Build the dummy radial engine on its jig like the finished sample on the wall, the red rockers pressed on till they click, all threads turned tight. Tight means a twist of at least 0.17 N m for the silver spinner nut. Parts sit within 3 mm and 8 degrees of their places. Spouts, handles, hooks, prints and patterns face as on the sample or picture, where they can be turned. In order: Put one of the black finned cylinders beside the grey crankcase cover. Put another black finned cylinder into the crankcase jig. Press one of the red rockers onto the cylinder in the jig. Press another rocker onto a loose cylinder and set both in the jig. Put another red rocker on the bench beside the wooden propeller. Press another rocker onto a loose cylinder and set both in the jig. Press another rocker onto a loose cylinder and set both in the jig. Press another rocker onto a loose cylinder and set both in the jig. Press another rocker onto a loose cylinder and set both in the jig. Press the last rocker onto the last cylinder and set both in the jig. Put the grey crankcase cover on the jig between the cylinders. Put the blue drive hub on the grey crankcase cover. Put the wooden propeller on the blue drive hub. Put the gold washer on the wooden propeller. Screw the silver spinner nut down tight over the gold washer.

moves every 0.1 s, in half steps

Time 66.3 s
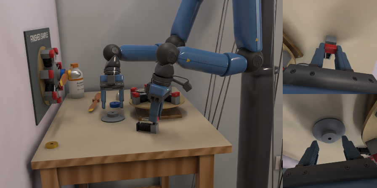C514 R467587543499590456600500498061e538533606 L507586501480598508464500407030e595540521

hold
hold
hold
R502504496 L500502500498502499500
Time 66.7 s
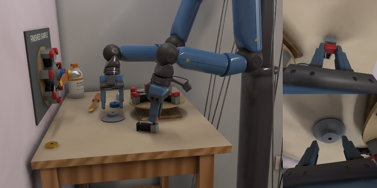C514 R467587543499590456600500498061e538533606 L507587501480598508464500407030e595540521

R501510494 L499506502498504499500
R500518491 L499510502
R500522489502500501460 L498512499
R500518489502500501460 L498512499
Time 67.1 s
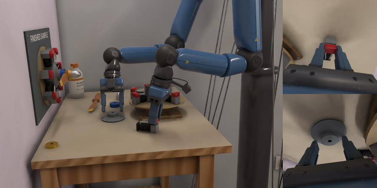C514 R467591541499590457600500498061e538533605 L507589501480598507462499407030e594540520

R501512494500500500460 L500512500
R500506496
R499502497500500500460 L502510501
R498502499500500500490 L502500501
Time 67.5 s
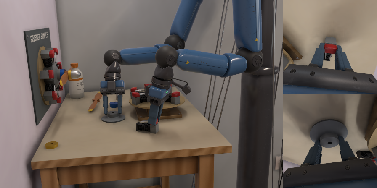C514 R468593540499590456600500498046e537532605 L507589501479598507462499407030e594539520

R498502499500500500490 L502490501
R498502499500500500490 L500488500
L500492500
hold
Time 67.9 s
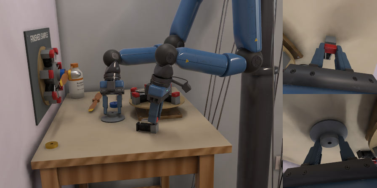C514 R467593540499590456600500498045e537532605 L507587501480598507462499407030e594540520

hold
hold
hold
L496504500504498502500
L494508499505496504500
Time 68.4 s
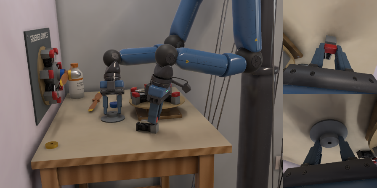C514 R467593540499590456600500498045e537532605 L506588501479597509463500407030e594540520

L496512500
L500516500501498503500
L500520500
L500524500
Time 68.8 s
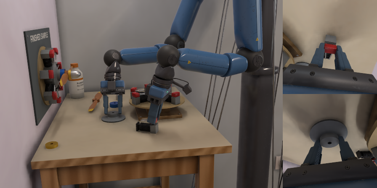C514 R468593540499590456600500498045e537532605 L506588501476597509464500407030e595539521

L500526500
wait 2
L500516500
L500506500
L500502500
L499498502
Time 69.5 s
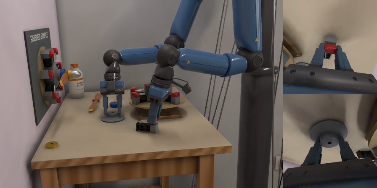C514 R467593540499590456600500498045e537532605 L506588501477597509464500407030e595540521

hold
L500498500
hold
hold
L500502500500506500500
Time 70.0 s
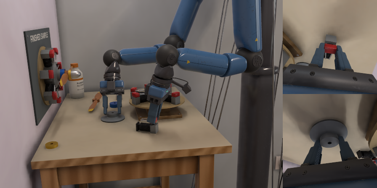C514 R467593540499590456600500498045e537532605 L506587501478597509464500407030e594540521

L500506500500510500500
L500510500
L502516501
L502520501
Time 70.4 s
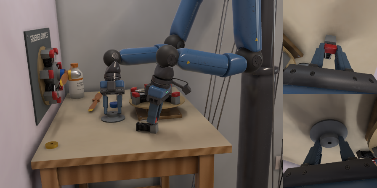C514 R468593540499590456600500498045e537532605 L506588501477597510460500408030e594539521

L502524501
L502526501
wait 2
L502530501
L502534501
hold
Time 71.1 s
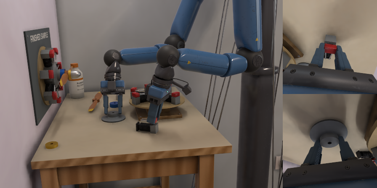C514 R468593540499590456600500498045e537532605 L506588501476597510460500408030e594539521

hold
hold
L502538501
L502542501
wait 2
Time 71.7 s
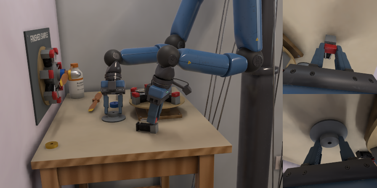C514 R468592540499590456600500498045e537532605 L506588501476597510460499408030e594540521

hold
L502544501
L502546501
hold
L502546501
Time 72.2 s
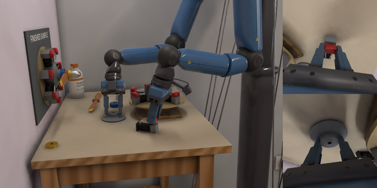C514 R468592540499590456600500498045e537532605 L506588501476597510460499408030e594540521

hold
hold
L502534501
L502524501
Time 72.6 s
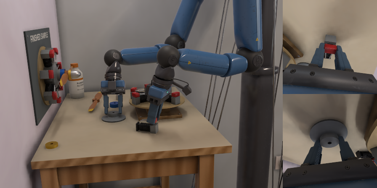C514 R468592540499590456600500498045e537532605 L506588501476597510460499408030e594540521

L502512501
L502504501
L502500501
L500496500
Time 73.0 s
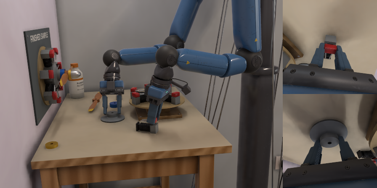C514 R467593540499590456600500498045e537532605 L506588501478597510460500408030e594540521

hold
hold
hold
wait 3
L502502501
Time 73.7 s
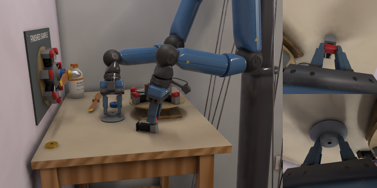C514 R467593540499590456600500498045e537532605 L506587501478597510460500408030e594540521

hold
hold
hold
L500502500
L500506500
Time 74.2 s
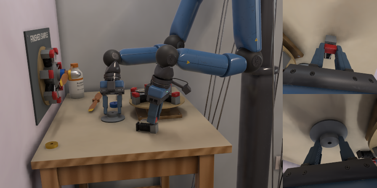C514 R467593540499590456600500498045e537532605 L506588501478597510460500408030e594540521

L500510500
L500514500
L500520500
L500524500
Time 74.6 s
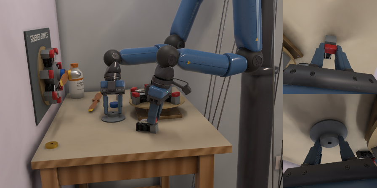C514 R468593540499590456600500498045e537532605 L506588501477597509460499408030e594539521

L500524500501500498500
hold
hold
L500528500
L500532500
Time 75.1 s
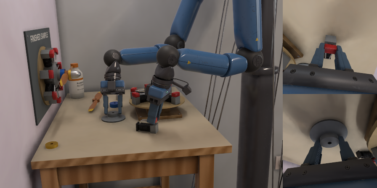C514 R468593540499590456600500498045e537532605 L506588501477597509460499408030e594539521

hold
L500534500
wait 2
L500538500
L500542500
hold
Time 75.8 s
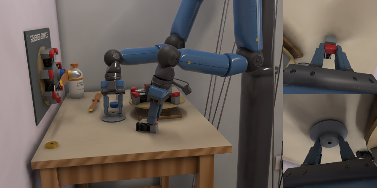C514 R468592540499590456600500498045e537532605 L506588501476597509460499408030e594539521

R495502498
hold
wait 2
L500544500
L500546500
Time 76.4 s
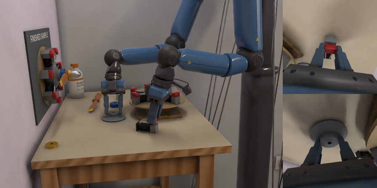C514 R468592541499590456600500498045e537532605 L506588501476597509460499408030e594540521

hold
hold
hold
L501534498
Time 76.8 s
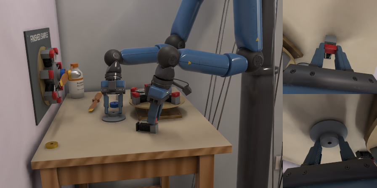C514 R468592541499590456600500498045e537532605 L506588501476597509460499408030e594540521

L501524498
L500514500
L500504500
L500500500
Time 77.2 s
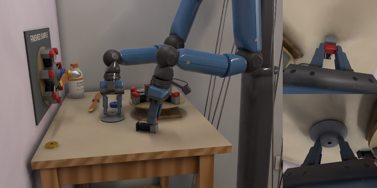C514 R467593540499590456600500498045e537532605 L506588501478597510460500408030e594540521

L500496500
hold
hold
hold
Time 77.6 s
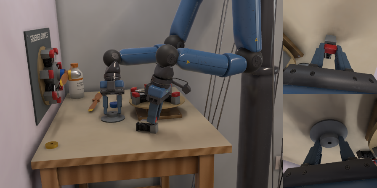C514 R467593540499590456600500498045e537532605 L506587501478597510460500408030e594540521

hold
L503500499
L504498500500498500500
L504498500
hold
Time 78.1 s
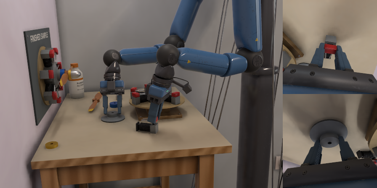C514 R467593540499590456600500498045e537532605 L507587501478597510461500408030e595539521

L500500500
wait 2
L498502499
L498506499500502500500
L500510500
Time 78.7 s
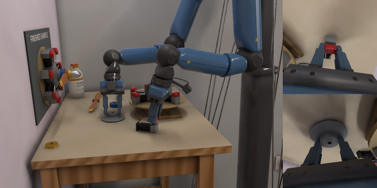C514 R467593540499590456600500498045e537532605 L506587501478597510461500408030e595540521

L500512500
L500512500
L500510500
L500510500
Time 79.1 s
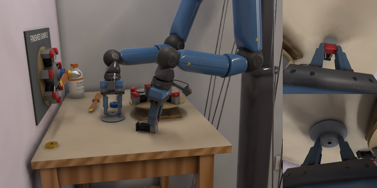C514 R467593540499590456600500498045e537532605 L506589501477597510460500408030e595539521

hold
hold
L500514500
L500518500
hold
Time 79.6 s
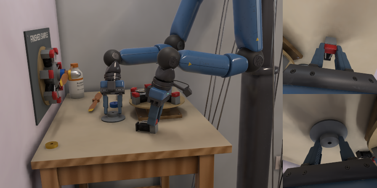C514 R468593540499590456600500498045e537532605 L506589501476597510460499408030e595539521

L502518501
hold
hold
L502502501
L502490501
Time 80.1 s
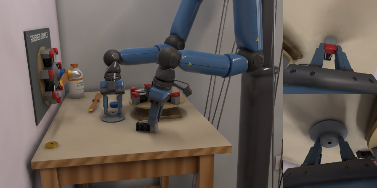C514 R468593540499590456600500498045e537532605 L506589501476597510460500408030e595539521

L498486499
L498488499
L500492500
hold
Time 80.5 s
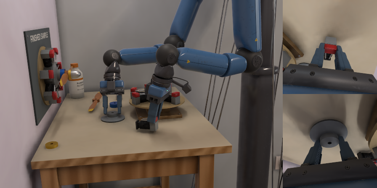C514 R467593540499590456600500498045e537532605 L506587501478597510460500408030e594540521

hold
hold
L500504500
L500506500
L502510501
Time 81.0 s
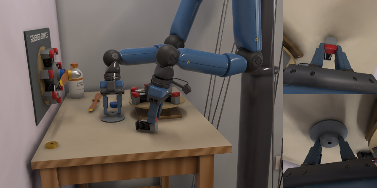C514 R467593540499590456600500498045e537532605 L506587501478597510460500408030e594540521

L502514501
L500512500
L500510500
hold
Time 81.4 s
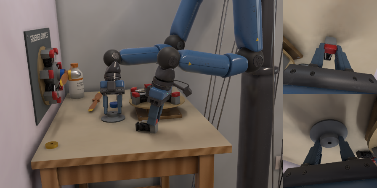C514 R468593540499590456600500498045e537532605 L506589501476597510460500408030e595539521

hold
hold
L500502500
L500496500
L500492500
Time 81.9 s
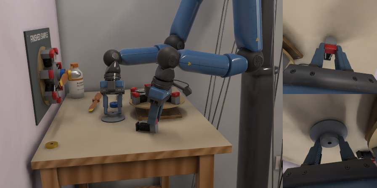C514 R467593540499590456600500498045e537532605 L506589501477597510460500408030e595539521

L500488500
hold
L500496500
hold
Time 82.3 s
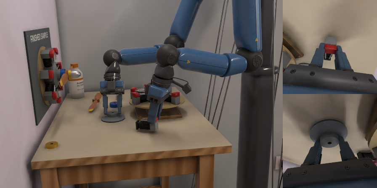C514 R467593540499590456600500498045e537532605 L506587501478597510460500408030e594540521

hold
L500492500
L500480500
L500454500
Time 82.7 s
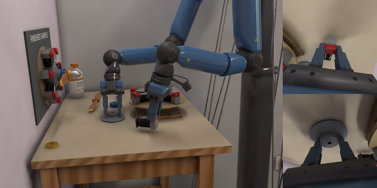C514 R467593540499590456600500498045e537532605 L506584501478597510460500408030e594540521

L501428498
L501414498
L500416500
L501436507
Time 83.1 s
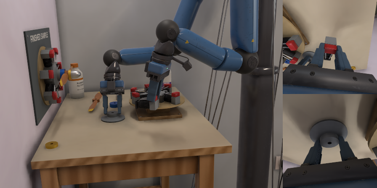C514 R467593540499590456600500498045e537532605 L507566501478597510460500408030e590540519

L505460518
L513476548500496500500
L524484579500490500500
L532484598502480501500
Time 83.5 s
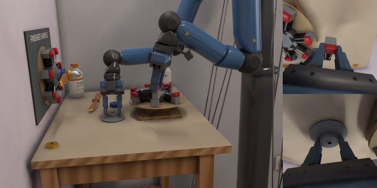C514 R467593540499590456600500498045e537532605 L509561511477597508464499407030e593540518

L543484605502472501500
L549486601502468501500
L551486596502466501500
L555494593503468499500
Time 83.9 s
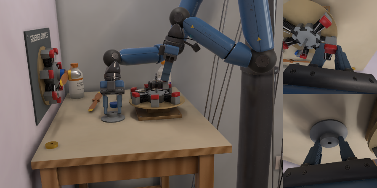C514 R467593540499590456600500498045e537532605 L521557535475597502490499401030e602538510

L558506590503470499500
L562520585503474499500
L560534580503482499500
L549538566501490498500
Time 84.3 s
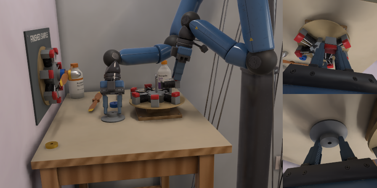C514 R467593540499590456600500498045e537532605 L534563553475597498506500400030e597538499

L532528541
L515516520
hold
hold
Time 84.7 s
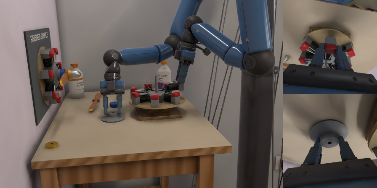C514 R467593540499590456600500498045e537532605 L537566557476597498507500400030e595538498

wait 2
L502502501
L502506501502498501500
L502514501
L500522500500500500500
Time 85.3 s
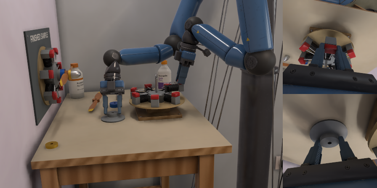C514 R467593540499590456600500498045e537532605 L537567557475597499508501400030e595537497

L502530501
L500528500
L500524500
L500518500500500500511
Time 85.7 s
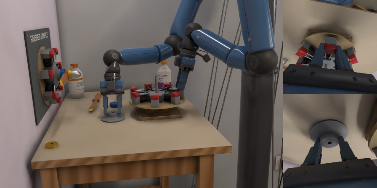C514 R467593540499590456600500498045e537532605 L537572557475597498508500400030e596537496

L500510500
hold
hold
hold
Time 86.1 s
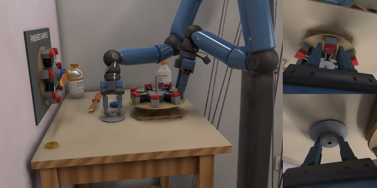C514 R467593540499590456600500498045e537532605 L537574557475597498508500400041e597537495

hold
hold
hold
L500498500
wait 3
R500494500 L502492501
